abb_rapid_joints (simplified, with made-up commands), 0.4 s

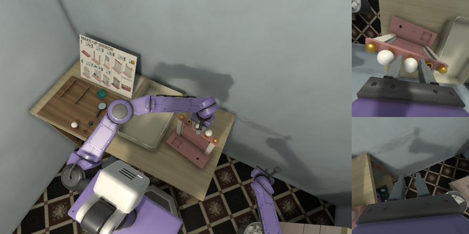R joints 83 89 81 115 -121 -51 -110, 553 -440 925, 70 -12 -71, -17 -98 -1, 30. L joints 115 1 70 65 89 102 -153, 535 -49 1058, 0 0 -100, -2 100 0, 45. Torso joints 751. Base. Camera 123 -106 1935, 41 19 -89, 50 -87 4
T_ROB_R: MoveAbsJ [83.5,88.6,81.0,114.6,-120.6,-51.0,-109.6], v10, fine, tool0;
T_ROB_R: g_MoveTo 29.5;
T_ROB_L: MoveAbsJ [115.4,0.5,70.1,64.5,89.3,102.5,-152.6], v10, fine, tool0;
T_ROB_L: g_MoveTo 44.7;
Set_torso [750.6];
Set_base [0.0,0.0,0.0];

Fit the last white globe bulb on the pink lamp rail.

T_ROB_L: MoveAbsJ [116.3,0.3,70.2,63.7,89.6,103.7,-153.6], v10, fine, tool0;
